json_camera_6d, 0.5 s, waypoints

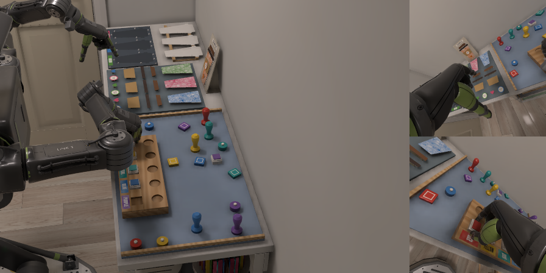R -243 12 1895, -1 79 62, 99 -9 13, 16, tips 15 25 124, 15 67 126, 7 45 62, -10 42 56, -22 42 51. L -355 -271 1964, 0 78 62, -95 19 -24, 72, tips 15 12 123, 16 -105 124, 6 -44 77, -10 -40 71, -21 -37 69. Base. Camera 2046, 1 -78 -62
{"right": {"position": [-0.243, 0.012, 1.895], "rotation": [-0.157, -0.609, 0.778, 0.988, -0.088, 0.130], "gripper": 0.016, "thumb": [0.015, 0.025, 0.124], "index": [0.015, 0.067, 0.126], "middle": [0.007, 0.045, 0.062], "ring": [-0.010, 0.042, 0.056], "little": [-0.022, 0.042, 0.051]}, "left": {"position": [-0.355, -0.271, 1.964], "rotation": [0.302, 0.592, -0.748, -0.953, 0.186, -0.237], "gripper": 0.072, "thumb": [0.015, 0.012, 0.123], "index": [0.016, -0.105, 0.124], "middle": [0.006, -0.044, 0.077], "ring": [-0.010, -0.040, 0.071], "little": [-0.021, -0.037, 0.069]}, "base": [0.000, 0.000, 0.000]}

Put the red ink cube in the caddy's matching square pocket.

{"right": {"position": [-0.243, 0.013, 1.895], "rotation": [-0.158, -0.610, 0.777, 0.987, -0.088, 0.131], "gripper": 0.014, "thumb": [0.015, 0.024, 0.124], "index": [0.015, 0.067, 0.126], "middle": [0.007, 0.045, 0.062], "ring": [-0.010, 0.042, 0.056], "little": [-0.021, 0.041, 0.052]}, "left": {"position": [-0.345, -0.266, 1.958], "rotation": [0.261, 0.606, -0.752, -0.965, 0.167, -0.200], "gripper": 0.054, "thumb": [0.015, -0.002, 0.124], "index": [0.015, -0.092, 0.125], "middle": [0.006, -0.044, 0.076], "ring": [-0.010, -0.040, 0.067], "little": [-0.021, -0.038, 0.061]}, "base": [-0.001, 0.000, 0.000]}
